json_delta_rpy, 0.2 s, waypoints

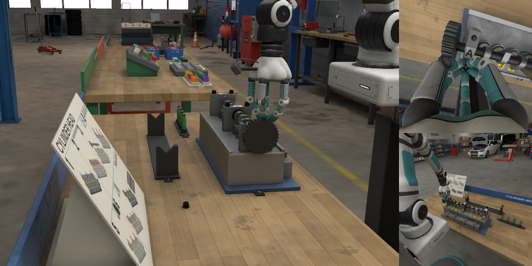R 453 181 194, 3 7 -100, -65 -76 -8, 14, tips 0 -15 146, 15 -4 147, 8 13 146, -9 11 146, -14 -4 146. Base. Camera 825 1315 466, -16 -95 -26, -99 17 1

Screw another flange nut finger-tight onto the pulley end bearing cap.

{"arm": {"position": {"x": 0.0, "y": 0.0, "z": 2.0}, "rotation": {"roll": -1.2, "pitch": -1.5, "yaw": 26.2}, "grip": 0.12, "thumb": {"thumb_x": 0.0, "thumb_y": -3.6, "thumb_z": 0.6}, "index": {"index_x": 2.3, "index_y": -1.5, "index_z": -0.8}, "middle": {"middle_x": 1.9, "middle_y": 1.8, "middle_z": -0.5}, "ring": {"ring_x": -2.2, "ring_y": 2.7, "ring_z": 0.3}, "little": {"little_x": -3.4, "little_y": -0.6, "little_z": 0.4}}, "base": {"forward": 0.2, "left": -0.1, "turn_left": 0.0}}
